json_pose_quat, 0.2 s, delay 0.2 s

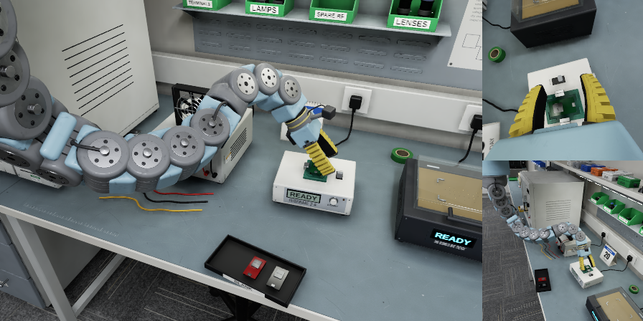R 542 502 117, 64 7 -77, 10 -100 0, 62. Base. Camera 618 -290 672, -31 75 -58, 93 37 0
{"arm": {"position": [0.542, 0.502, 0.117], "rotation": [0.018, -0.939, -0.046, -0.339], "gripper": 0.062}, "base": [0.000, 0.000, 0.000]}

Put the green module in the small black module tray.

{"arm": {"position": [0.515, 0.513, 0.115], "rotation": [0.017, -0.941, -0.046, -0.336]}}
